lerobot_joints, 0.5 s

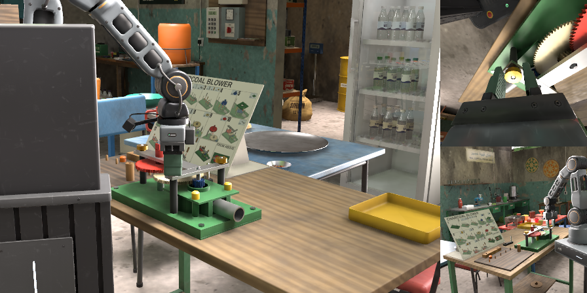R joints 84 -1 141 0 41 -164, 88 -274 132, 0 0 -100, 98 -19 0, 34. Torso joints 474. Base. Camera -1087 -109 474, 95 -22 -24, -22 -97 1
{"j1.pos": 84.3, "j2.pos": -1.2, "j3.pos": 140.5, "j4.pos": 0.3, "j5.pos": 41.0, "j6.pos": -163.7, "grip.pos": 36, "t1.pos": 473.6, "forward.pos": 0.0, "left.pos": 0.0, "turn_left.pos": 0.0}

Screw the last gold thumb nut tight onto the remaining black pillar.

{"j1.pos": 84.3, "j2.pos": -1.2, "j3.pos": 140.5, "j4.pos": 0.3, "j5.pos": 40.9, "j6.pos": -163.3, "grip.pos": 26, "t1.pos": 473.6, "forward.pos": 0.0, "left.pos": -0.1, "turn_left.pos": 0.0}
